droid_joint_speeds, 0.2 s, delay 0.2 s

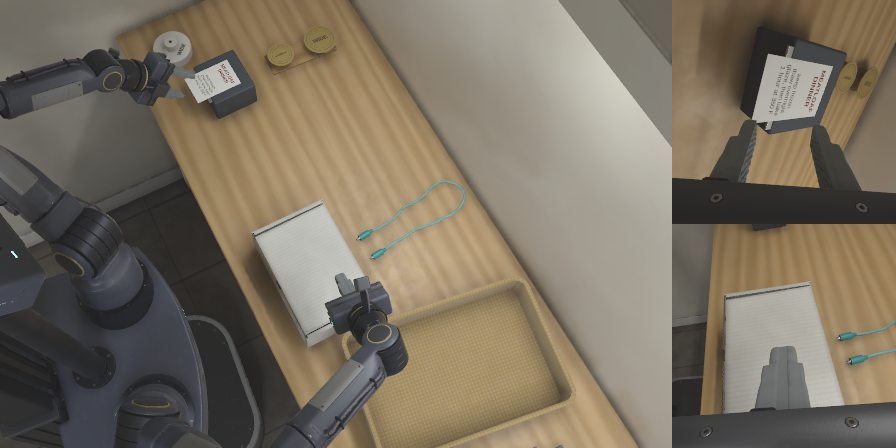R joints 27 34 43 87 10 62 95, 499 -71 230, -1 79 -62, 100 1 0, 0. L joints -46 -35 -80 115 -45 28 -94, 357 525 139, 66 9 -74, 70 28 66, 45. Torso joints 534. Base. Camera 305 -428 1571, 16 33 -93, 92 -38 2

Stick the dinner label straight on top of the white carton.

[0.00, 0.00, 0.00, 0.00, 0.00, 0.00, 0.00, 1.00, -0.04, -0.02, -0.01, -0.04, -0.05, 0.09, -0.14, 0.59, 0.000, 0.000, 0.000, 0.00]
